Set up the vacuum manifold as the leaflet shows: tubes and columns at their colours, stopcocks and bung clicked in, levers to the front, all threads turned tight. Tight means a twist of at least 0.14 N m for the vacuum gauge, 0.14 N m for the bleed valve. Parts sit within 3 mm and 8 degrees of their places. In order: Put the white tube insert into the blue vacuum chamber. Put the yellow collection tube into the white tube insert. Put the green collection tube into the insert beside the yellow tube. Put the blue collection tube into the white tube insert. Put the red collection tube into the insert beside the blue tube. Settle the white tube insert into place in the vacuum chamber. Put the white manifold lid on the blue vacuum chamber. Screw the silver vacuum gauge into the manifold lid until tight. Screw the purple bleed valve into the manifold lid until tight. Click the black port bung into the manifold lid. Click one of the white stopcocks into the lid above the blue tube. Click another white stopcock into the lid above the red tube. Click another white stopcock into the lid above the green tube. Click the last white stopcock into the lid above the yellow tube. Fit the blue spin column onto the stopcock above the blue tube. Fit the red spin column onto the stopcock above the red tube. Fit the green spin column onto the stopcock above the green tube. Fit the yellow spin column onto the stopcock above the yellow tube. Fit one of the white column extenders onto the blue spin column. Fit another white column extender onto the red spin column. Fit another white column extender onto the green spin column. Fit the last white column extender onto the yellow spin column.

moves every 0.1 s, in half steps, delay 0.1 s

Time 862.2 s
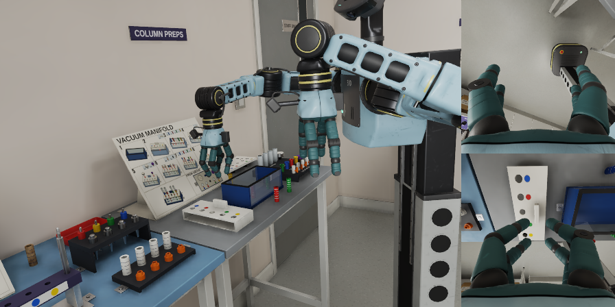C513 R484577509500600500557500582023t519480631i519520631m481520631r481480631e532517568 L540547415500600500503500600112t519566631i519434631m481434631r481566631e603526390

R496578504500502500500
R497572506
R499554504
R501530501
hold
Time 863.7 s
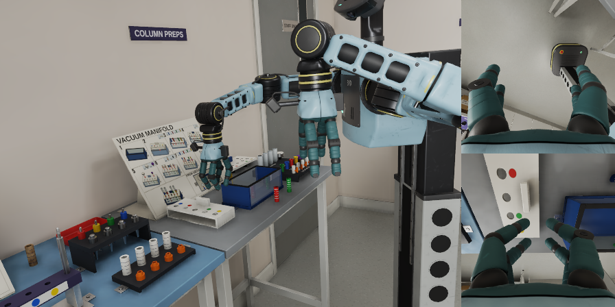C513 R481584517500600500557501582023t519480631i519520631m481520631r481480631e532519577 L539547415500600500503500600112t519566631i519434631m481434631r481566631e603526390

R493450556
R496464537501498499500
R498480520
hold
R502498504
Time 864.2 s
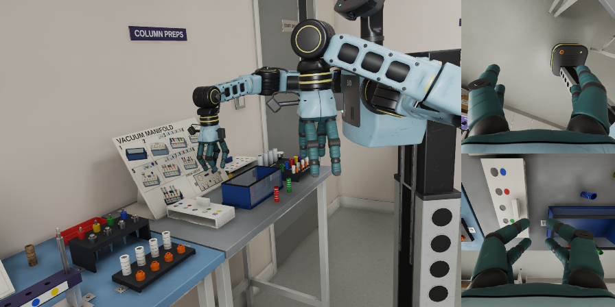C513 R480575527500600500556500583023t519480631i519520631m481520631r481480631e532515583 L539547415500600500503500600112t519566631i519434631m481434631r481566631e603526390

hold
hold
B502504500
B509514499
B517526497
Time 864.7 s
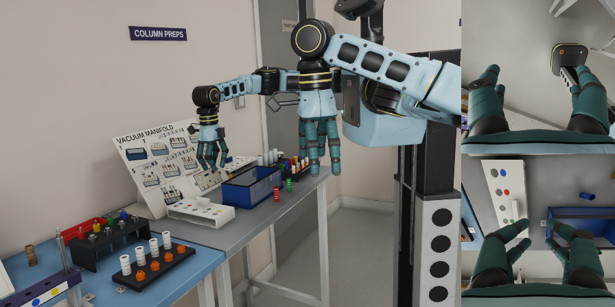C513 R479575526500600500556500583023t519480631i519520631m481520631r481480631e531516580 L539546414500600500503500600112t519566631i519434631m481434631r481566631e602526388

B521532496
B518529497
B511517498
hold
hold
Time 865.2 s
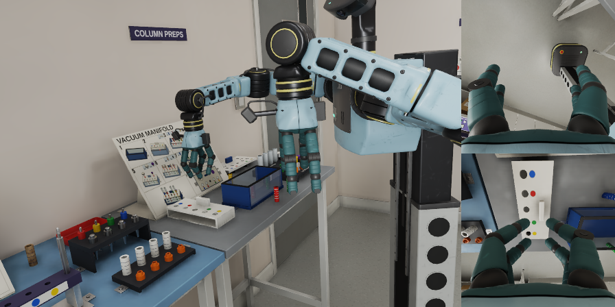C513 R470576513500600501557499582023t519480631i519520631m481520631r481480631e524515571 L528548401500600501504499600112t519566631i519434631m481434631r481566631e593526377

hold
hold
hold
hold
hold
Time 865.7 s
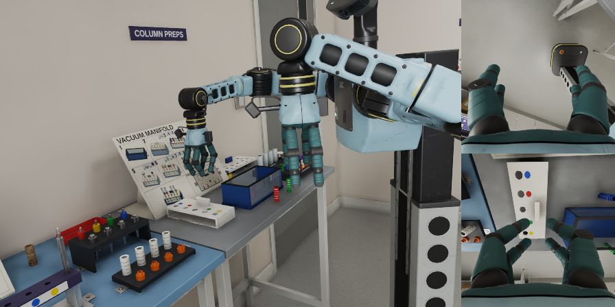C513 R470575515500600500557499582023t519480631i519520631m481520631r481480631e524516570 L529547402500600501504499600112t519566631i519434631m481434631r481566631e593526378

hold
hold
hold
hold
hold
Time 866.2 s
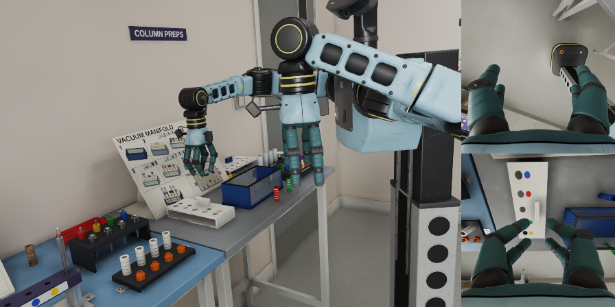C513 R471575515500600500557500582023t519480631i519520631m481520631r481480631e524515571 L529547403500600500504500600112t519566631i519434631m481434631r481566631e593526378

R503518503
R503538503
R504566501
R501580499
R503574497
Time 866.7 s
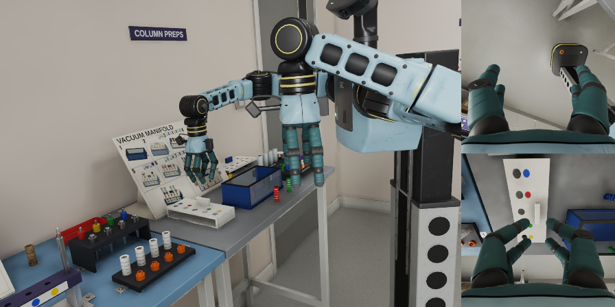C513 R471585515500600500557500582023t519480631i519520631m481520631r481480631e524520570 L529547403500600500504500600112t519566631i519434631m481434631r481566631e593526378

R503554500
R503528500
R503512503
hold
hold
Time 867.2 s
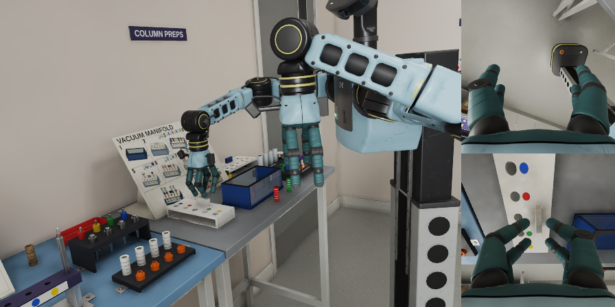C513 R471592515500600500557500582023t519480631i519520631m481520631r481480631e523524569 L529547403500600500504500600112t519566631i519434631m481434631r481566631e593526378

hold
R495502509
R488506513499500501500
R489520512
R495530509
R500536503
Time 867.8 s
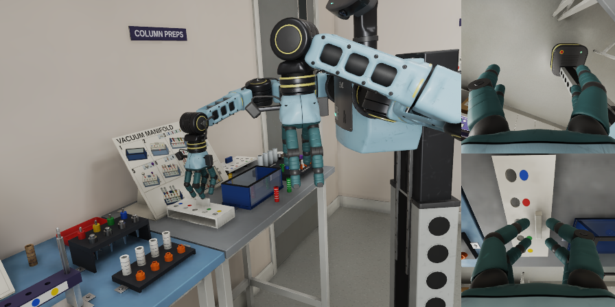C513 R469595516500600500557500582023t519480631i519520631m481520631r481480631e523525569 L529547403500600500504500600112t519566631i519434631m481434631r481566631e593526378

R501530501
R503518500
R503508503
hold
hold
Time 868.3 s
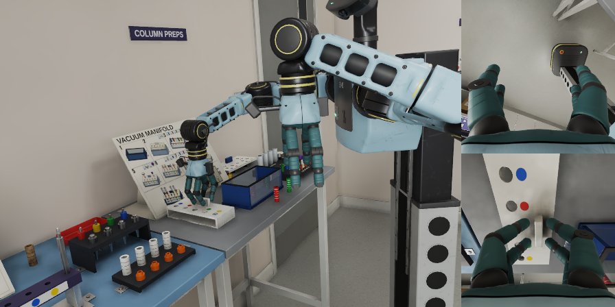C513 R469599516500600500557500582023t519480631i519520631m481520631r481480631e523528568 L529547403500600500504500600112t519566631i519434631m481434631r481566631e593526378

hold
Rt500506500i500495500m500495500r500505500
R503500503
Rt500506500i500495500m500495500r500505500
Rt500506500i500495500m500495500r500505500
Rt500506500i500495500m500495500r500505500
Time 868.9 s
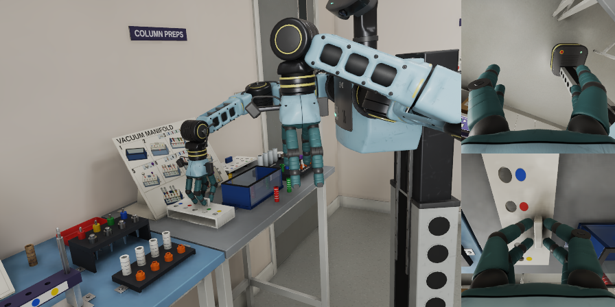C513 R469599516500600500557500582012t519486631i519515631m481515631r481485631e523528568 L529547403500600500504500600112t519566631i519434631m481434631r481566631e593526378

Rt500501500i500495500m500495500r500505500
Rt500502499i500499500m500499500r500501500
R503496503500498500500t500515493i500480490m500480490r500519490
R503476503500494500500t500527484i500464475m500464475r500536475
R503448503500488500500t500534476i500455461m500455461r500544462
R507408507500470500500m500456463
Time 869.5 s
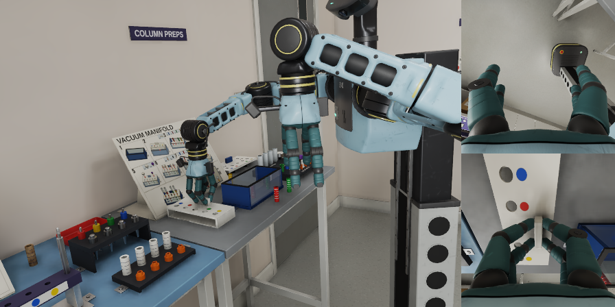C513 R469598516500600500555500583005t519490631i519512631m481511631r481489631e523526569 L529547403500600500504500600112t519566631i519434631m481434631r481566631e593526378

R513378512500450500500t500531478m500457463
R525360526500432500500
R537358539500422500500
R556374564500412500500
R574398583501404499500
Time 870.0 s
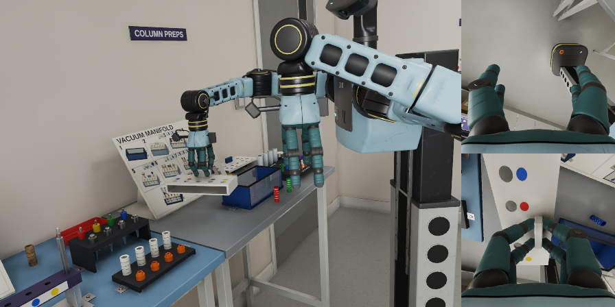C513 R473571521499600500516501599005t519491630i519511631m481511631r481490630e526513580 L529547403500600501504499600112t519566631i519434631m481434631r481566631e593526378

R592434601500406497500
R599466611500410497500
R604496615500410497500e573504625
R601520612503406497500
R589546596503416497500
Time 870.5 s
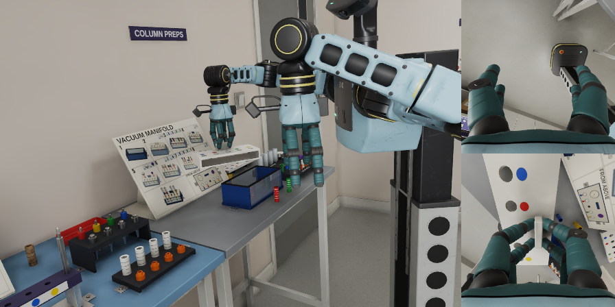C513 R493561542498600499449500586005t519491630i519511631m481511631r481490630e540511607 L529547403500600501504499600112t519566631i519434631m481434631r481566631e593526378

R569566576503434497500
R544568547501456496500
R524556524500472497500
R510534509
hold
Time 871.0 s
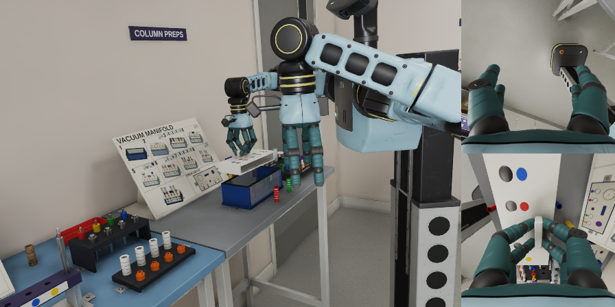C513 R504574555500600499419500558005t519491630i519511631m481511631r481490630e549517617 L529547403500600500504500600112t519566631i519434631m481434631r481566631e593526378

hold
hold
R510502492503498500500
R516506485503494500500
R516512485t500531480i500456461
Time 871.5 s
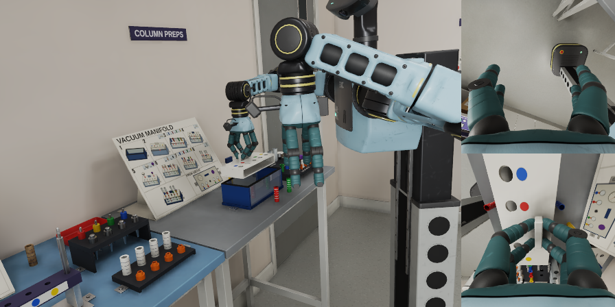C513 R505576554500600501417500556005t519491630i519511631m481511631r481490630e548517617 L529547403500600500504500600112t519566631i519434631m481434631r481566631e593526378

R514514491
R508518497
R506520500
R501520501
R501516501
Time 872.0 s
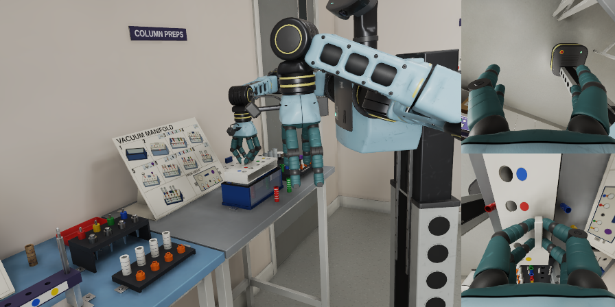C513 R507580552500600501417500555005t519491630i519511631m481511631r481490630e548519616 L529547403500600500504500600112t519566631i519434631m481434631r481566631e593526378

R501510501
hold
hold
hold
R501516501499500501500t500529482i500458465m500459466r500540467
R501536501t500524486i500463473m500464474r500535475
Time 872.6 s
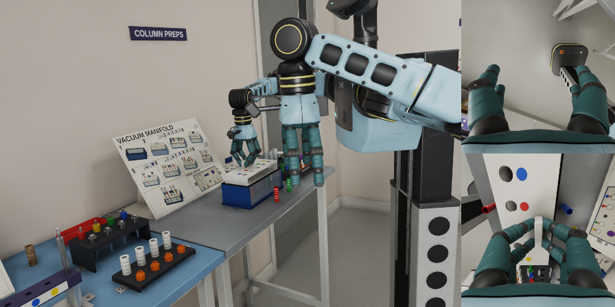C513 R506581552500600501417500555005t519491630i519511631m481511631r481490630e547520616 L529547403500600500504500600112t519566631i519434631m481434631r481566631e593526378

R504554501500500506500t500519491i500468480m500470481r500529482
R506556500505502512500t500517492i500472483m500473484r500525485
R507550498514502523500t500515494i500475486m500476487r500523488e490510491
R507540498520504532500t500514494i500477487m500478488r500521489e484504485
R507530498519502530500t500513495i500479489m500480490r500519491
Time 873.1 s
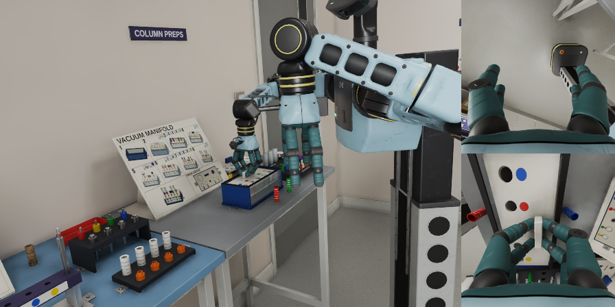C513 R507593552491599506418490556006t519490631i519512631m481511631r481489631e546523615 L529547403500600500504500600112t519566631i519434631m481434631r481566631e593526378

R506522500514502523500t500512495i500480489m500481490r500518491
R501518501509500514500i500481490m500481491r500517492
R500516503t500511495m500482491r500516492
Rt500510497r500514494
Rt500509497i500480490
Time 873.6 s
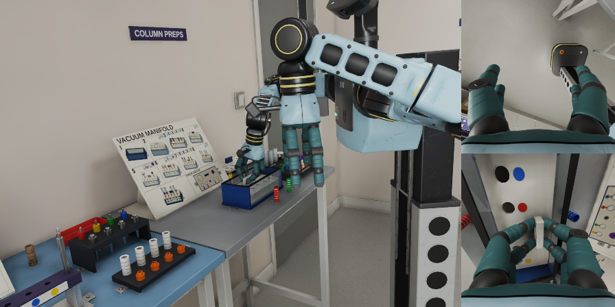C513 R507597552479597514420475555006t519491630i519514632m481513632r481491629e544524613 L529547403500600500504500600112t519566631i519434631m481434631r481566631e593526378

hold
Rt500507497r500512495
hold
R501502501t500505498i500484493m500485493r500509496
R501500501t500502500i500495498m500495498r500503499
Rt500499500i500501500m500501500r500499500
